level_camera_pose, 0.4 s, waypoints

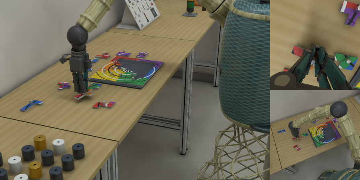R -239 700 1518, 0 100 -1, 35 1 94, 11. Base. Camera 747, 0 43 90, 100 1 0
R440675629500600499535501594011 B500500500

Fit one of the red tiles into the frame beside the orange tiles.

R444668636500600499508501600007
